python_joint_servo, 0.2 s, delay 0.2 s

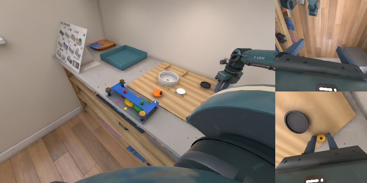R joints 56 103 -82 68 -73 70 -15, 221 -725 23, 0 0 -100, -39 -92 0, 37. L joints 111 76 -97 139 -77 95 -117, 290 269 150, 0 0 -100, 0 100 0, 110. Torso joints 341. Base. Head -36 42. Camera 97 -49 456, 60 -44 -67, -59 -81 0
right.servo_j([0.982, 1.802, -1.427, 1.184, -1.280, 1.228, -0.258])
right.gripper.move(0.037)
left.servo_j([1.935, 1.335, -1.688, 2.428, -1.335, 1.661, -2.042])
left.gripper.move(0.110)
torso.move(0.341)
base.move(0.000, 0.000, 0.000)
head.move(-0.629, 0.730)

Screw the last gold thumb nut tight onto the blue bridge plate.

right.servo_j([0.981, 1.802, -1.430, 1.185, -1.278, 1.225, -0.258])
right.gripper.move(0.014)
